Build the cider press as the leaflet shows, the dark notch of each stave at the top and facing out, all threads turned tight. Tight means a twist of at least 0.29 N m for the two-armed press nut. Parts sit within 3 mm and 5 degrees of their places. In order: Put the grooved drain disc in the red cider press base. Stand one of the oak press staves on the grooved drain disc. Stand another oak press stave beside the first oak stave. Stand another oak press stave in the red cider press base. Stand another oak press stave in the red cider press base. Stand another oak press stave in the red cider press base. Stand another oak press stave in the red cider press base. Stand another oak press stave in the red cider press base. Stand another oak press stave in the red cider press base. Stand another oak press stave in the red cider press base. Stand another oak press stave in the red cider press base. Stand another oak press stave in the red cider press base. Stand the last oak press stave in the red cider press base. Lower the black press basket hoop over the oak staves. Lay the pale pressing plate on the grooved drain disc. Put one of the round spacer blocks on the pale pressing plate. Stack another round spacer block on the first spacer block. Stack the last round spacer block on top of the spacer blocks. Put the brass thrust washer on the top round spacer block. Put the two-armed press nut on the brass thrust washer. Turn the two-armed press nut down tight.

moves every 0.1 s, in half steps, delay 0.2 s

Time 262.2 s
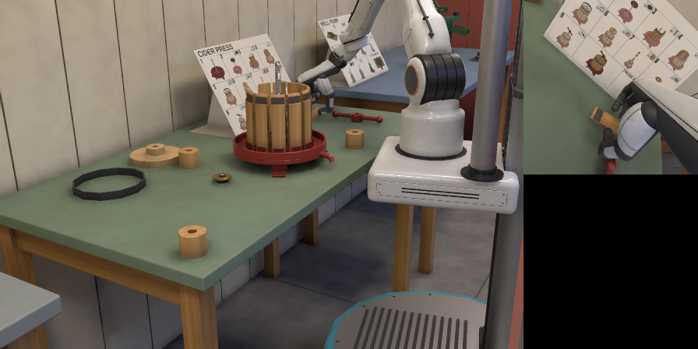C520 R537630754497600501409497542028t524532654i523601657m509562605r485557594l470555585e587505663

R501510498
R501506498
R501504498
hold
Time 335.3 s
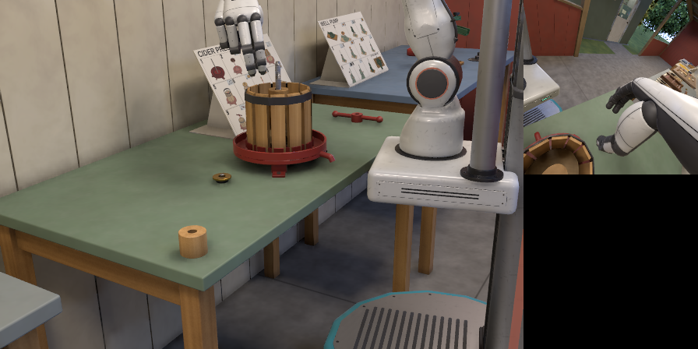C520 R491563614513599496497497400070t521521677i534612678m509612678r486557594l470556585e574487614

R467542392496488499500
R466544388496488501500
R467544391497488503500
R469544393499490504500
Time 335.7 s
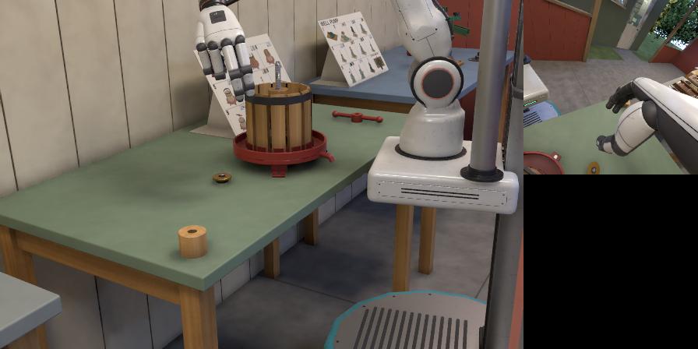C520 R484571593518598497507496400070t521521677i534612678m509612678r486557594l470556585e563490611

R471542392498490506500
R472544390498492508500
R472546390497494510500
R475546393497494510500
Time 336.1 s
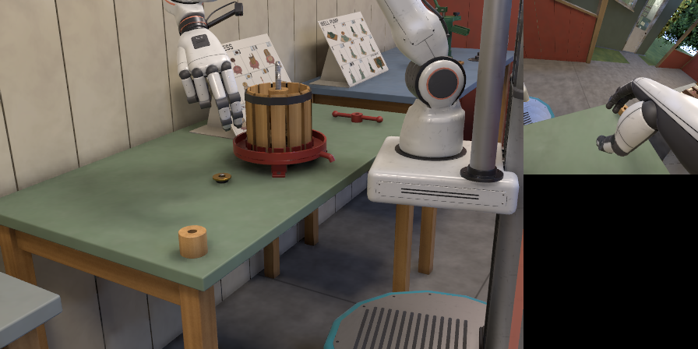C520 R475582566517598499518496402070t521520677i534612678m509612678r486557594l470556585e553496604

R475548393497494510500
R474548395499494512500
R474550395498496514500
R478554396496496515500
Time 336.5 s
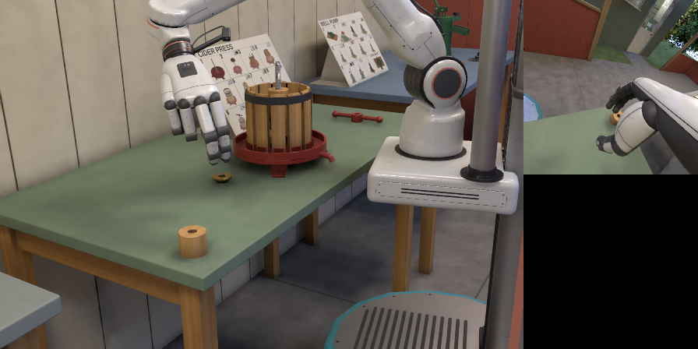C520 R468592542513599500523497403070t521520677i534612678m509612678r486557594l470556585e544502594

R481562407496496515500
R484568420498496514500
R489560451497498510500
R496546478
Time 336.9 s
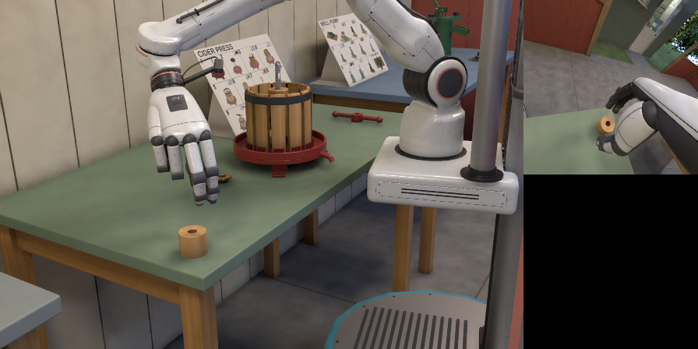C520 R462605520505600501528499404070t521521677i534612678m509612678r486557594l470556585e538510584

R499524496496500505500
R500506500
hold
hold
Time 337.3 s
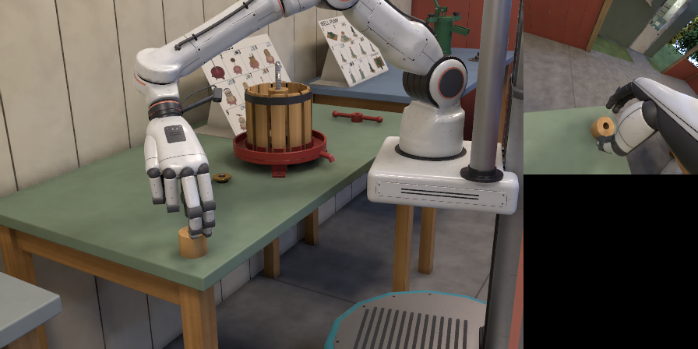C520 R460615513501600500529500404070t521521677i534612678m509612678r486557594l470556585e535515580

R501498502
hold
hold
R503496505
hold
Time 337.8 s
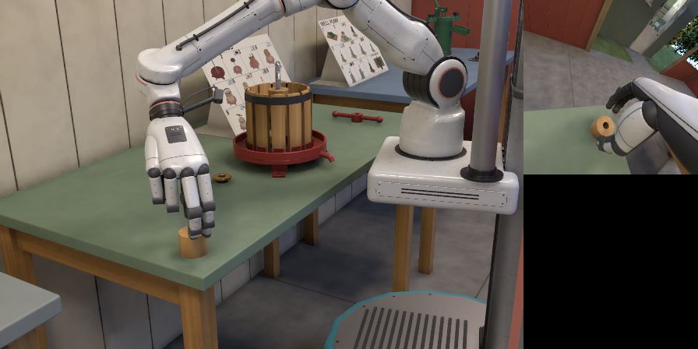C520 R460615513500600500529500404070t521521677i534612678m509612678r486557594l470556585e535515580

hold
hold
R496508499
R492518500
